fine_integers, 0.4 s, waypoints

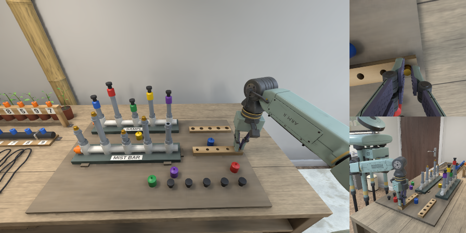R 654 -260 55, 0 0 -100, -15 -99 0, 10. Base. Head 0 35. Camera 244 0 488, 82 0 -58, 0 -100 0
65393,-26044,5517,-31317,2353,32,1027,0,0,0,25,6180

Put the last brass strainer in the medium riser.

65401,-25802,8749,-31323,2282,25,833,-8,1,0,45,6162
